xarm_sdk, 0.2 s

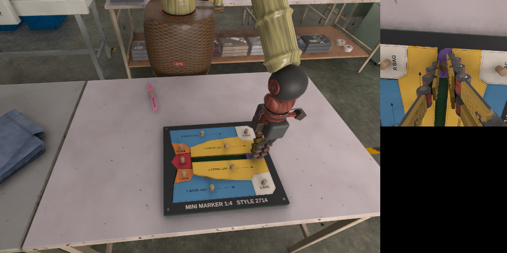R 711 277 842, 0 0 -100, 98 19 0, 12. Base. Camera 1087 53 1401, -65 1 -76, 0 100 1
arm.set_servo_cartesian([710.9, 276.8, 842.3, -180.0, 0.0, 101.2])
arm.set_gripper_position(76)
base.move(0.0, 0.0, 0.0)

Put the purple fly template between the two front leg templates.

arm.set_servo_cartesian([710.9, 277.5, 840.7, -179.9, -0.1, 101.2])
arm.set_gripper_position(218)
base.move(0.0, 0.1, 0.0)
